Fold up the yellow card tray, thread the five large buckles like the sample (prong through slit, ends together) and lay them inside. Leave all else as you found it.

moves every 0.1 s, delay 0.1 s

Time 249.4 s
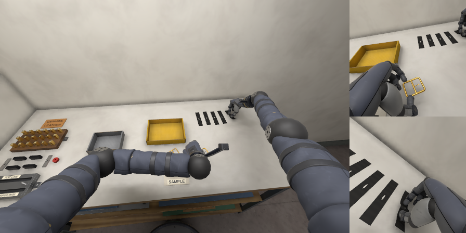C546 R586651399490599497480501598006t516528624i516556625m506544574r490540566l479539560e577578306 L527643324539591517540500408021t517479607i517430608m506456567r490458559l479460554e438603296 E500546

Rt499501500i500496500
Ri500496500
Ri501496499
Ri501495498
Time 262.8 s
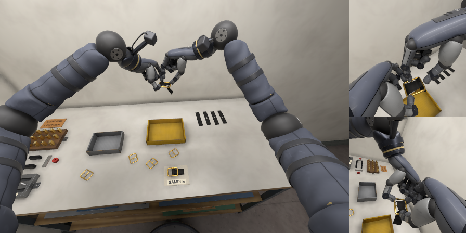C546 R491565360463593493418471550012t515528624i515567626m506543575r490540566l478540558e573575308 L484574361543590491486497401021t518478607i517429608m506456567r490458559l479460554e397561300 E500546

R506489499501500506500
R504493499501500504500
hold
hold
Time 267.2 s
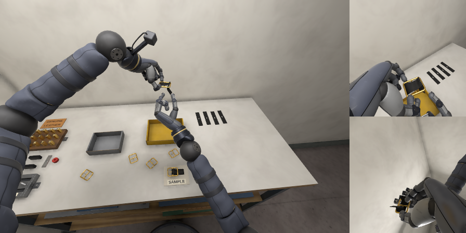C546 R490581352511447584401499512012t515528625i515565625m506543575r490540566l479539559e551633246 L484574361543590491486497401021t518478607i517429608m506456567r490458559l479460554e397561300 E500546

R502489517 Lr500499498
R503492513 Lt500492497m500500497l500499498
R501495506 Lm500500498r500499498
R499498501 Lm500499498
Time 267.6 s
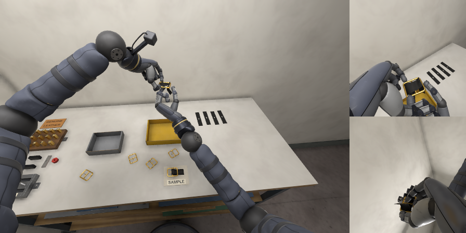C546 R491576359510448585401501512012t515528625i515565625m506543575r490540566l479539559e559629258 L484574361543590491486497401021t517478607i517430609m506456564r490458557l478459552e396561299 E500546

hold
hold
hold
hold
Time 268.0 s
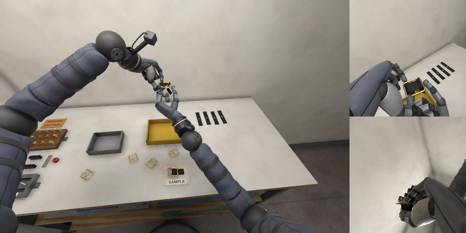C546 R491576359509448585401501512012t515528625i515565625m506543575r490540566l479539559e559629260 L484574361543590491486497401021t517478607i517430609m506455563r490457557l478459552e397561300 E500546

hold
Rt500503500i500497500
Rt500505500i500495500
Rt500505500i500495500
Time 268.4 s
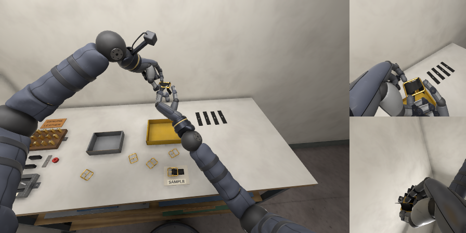C546 R491576359509448585401501512009t515529625i515564626m507543575r490540566l479539559e560629260 L484574361543590491486497401021t517478607i517430609m506455563r490457557l478459552e397561300 E500546

Rt500505500i501495500
Rt500505500i501495500
Rt500505500i501495500
Rt500505500i500495500
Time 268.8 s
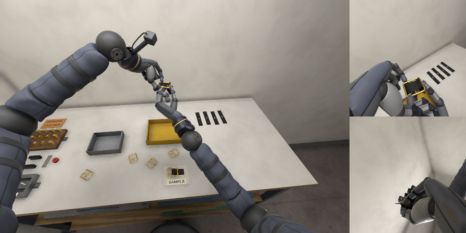C546 R491576359509448585401501512000t515536625i516558626m506543575r490540566l479539559e560629260 L484574361543590491486497401021t517478607i517430609m506455563r490457557l478459552e397561300 E500546

Rt500505500i500495500
Rt500505500i501494500
R500500499t500506500i501493499
R501500498t500507499i501493498
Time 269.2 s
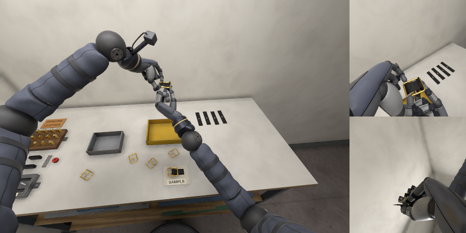C546 R491576359509448585401501512000t515539625i517554626m506543575r490540566l479539559e560629260 L484574361543590491486497401021t517478607i517430609m506455563r490457557l478459552e397561300 E500546

R498500499t500506499i500496499
R494501500t501509496i502491497m500500499r500500499
R493500500t501513495i502487495m500500497r500500497l500500497
R495500501t502515494i503485494
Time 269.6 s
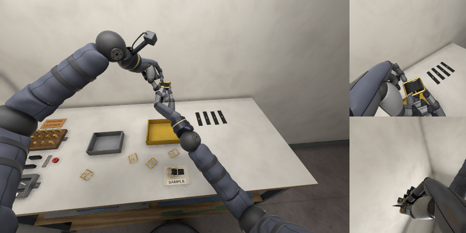C546 R489577359509448585401501512000t515539626i517553626m506543574r490540565l479539559e558629259 L484574361543590491486497401021t517478607i517430609m506455563r490457557l478459552e397561300 E500546

R496500501m500500497r500500497
R497500500m500500497r500500497l501500498
R497500499m500500497r500500497l501501498
R497500500m500500497r500500497l500501498
